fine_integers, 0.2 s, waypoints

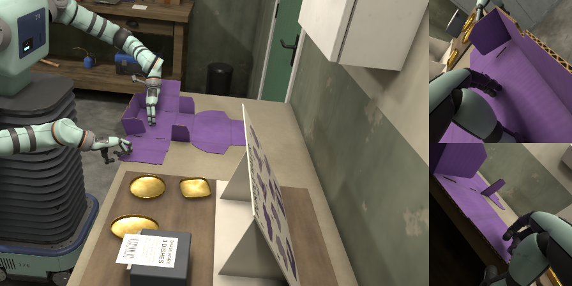R 454 -241 -4, 42 14 -89, 85 27 45, 28, tips 13 11 90, 13 67 91, 5 37 62. L 502 23 14, 8 0 -100, -16 99 -1, 77, tips 13 6 104, 18 -85 105, 3 -84 105. Base. Camera 718 -1155 657, 3 85 -53, 99 3 10
45406,-24096,-407,16688,22762,5418,2785,1328,1140,9038,1314,6714,9147,521,3656,6231,50179,2280,1360,-2542,30560,-118,7748,1271,560,10414,1804,-8472,10511,340,-8425,10507,0,0,0

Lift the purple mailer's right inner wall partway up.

45519,-24018,-538,16681,22756,5493,2688,1321,1094,9002,1351,6705,9092,523,3663,6164,50178,2403,692,-2638,30648,138,7705,1354,498,10437,1828,-8391,10532,244,-8512,10554,16,0,-1
